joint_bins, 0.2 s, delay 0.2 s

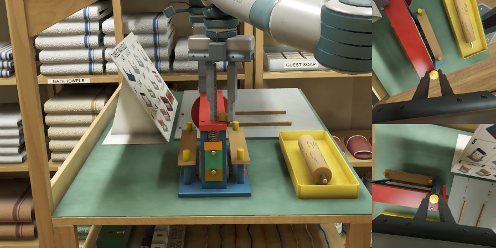R joints 96 19 -88 68 94 -95 44, 735 -110 185, 1 0 -100, 9 -100 0, 27. L joints 92 26 -81 84 91 -100 -44, 678 137 184, 0 0 -100, -98 20 0, 27. Torso joints 651. Base. Camera 639 1187 504, 11 -95 -31, -99 -10 -4

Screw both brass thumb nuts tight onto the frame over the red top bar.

127 128 129 127 127 127 168 0 127 128 130 128 127 127 87 0 128 128 128 128
